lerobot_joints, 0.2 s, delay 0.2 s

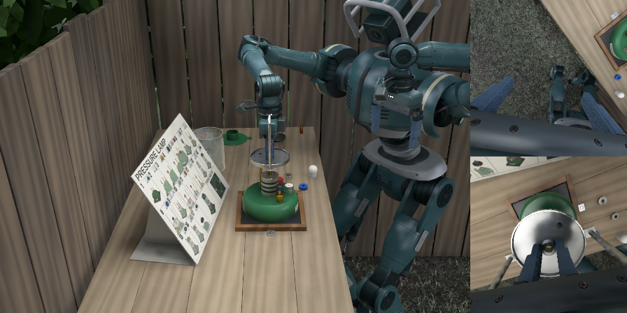R joints 111 18 -102 89 -70 86 110, 465 -41 202, 0 -1 -100, -68 -73 1, 23. L joints -8 126 37 119 -46 93 -135, 315 273 332, 0 0 -100, 0 -100 0, 110. Torso joints 350. Base. Camera 1272 1048 881, -48 -75 -45, -83 55 -4
{"right_j1.pos": 110.9, "right_j2.pos": 18.3, "right_j3.pos": -102.3, "right_j4.pos": 88.5, "right_j5.pos": -70.1, "right_j6.pos": 85.8, "right_j7.pos": 110.5, "right_grip.pos": 21, "left_j1.pos": -7.8, "left_j2.pos": 125.8, "left_j3.pos": 37.2, "left_j4.pos": 119.1, "left_j5.pos": -46.3, "left_j6.pos": 92.7, "left_j7.pos": -135.3, "left_grip.pos": 100, "t1.pos": 349.7, "forward.pos": 0.0, "left.pos": 0.0, "turn_left.pos": 0.0}

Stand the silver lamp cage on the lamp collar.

{"right_j1.pos": 110.7, "right_j2.pos": 18.5, "right_j3.pos": -102.5, "right_j4.pos": 89.1, "right_j5.pos": -70.8, "right_j6.pos": 85.1, "right_j7.pos": 110.7, "right_grip.pos": 11, "left_j1.pos": -7.8, "left_j2.pos": 125.8, "left_j3.pos": 37.1, "left_j4.pos": 119.1, "left_j5.pos": -46.3, "left_j6.pos": 92.7, "left_j7.pos": -135.2, "left_grip.pos": 100, "t1.pos": 349.8, "forward.pos": 0.0, "left.pos": 0.0, "turn_left.pos": 0.0}
